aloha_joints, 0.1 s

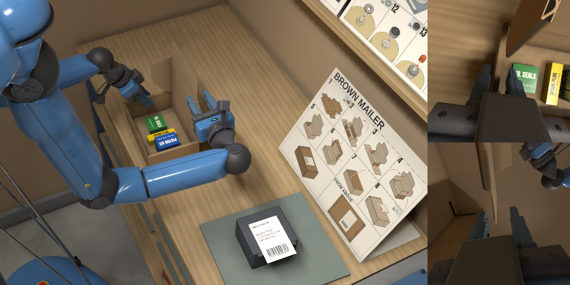R joints 36 5 89 88 -96 90, 505 -249 249, 50 87 -4, -87 49 -6, 36. L joints -23 9 83 5 -61 -9, 558 -6 67, 45 -27 -85, -51 -86 0, 28. Torso joints 831. Base. Camera -300 -893 1255, 53 39 -75, 60 -80 1
[-0.403, 0.150, 1.457, 0.079, -1.057, -0.152, 0.30, 0.622, 0.086, 1.547, 1.534, -1.676, 1.569, 0.39, 0.831, 0.000, 0.000, 0.000]

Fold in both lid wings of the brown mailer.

[-0.400, 0.160, 1.341, 0.103, -0.888, -0.175, 0.30, 0.565, 0.083, 1.528, 1.572, -1.600, 1.608, 0.39, 0.831, 0.000, 0.000, 0.000]
